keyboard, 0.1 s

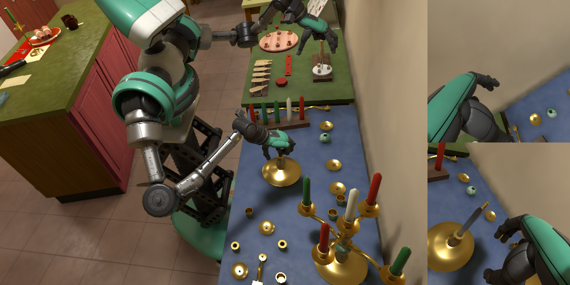R 54 816 714, 0 100 0, 95 0 30, 55, tips 15 12 124, 24 81 125, 7 81 125, -10 40 66, -22 39 59. L 245 599 984, 0 100 0, -98 0 20, 96, tips 15 12 123, 24 -105 124, 6 -106 125, -10 -40 66, -21 -39 60. Base. Camera 1022, -15 70 70, 98 22 0

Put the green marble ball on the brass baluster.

R> a1 f9 s1 L> f9
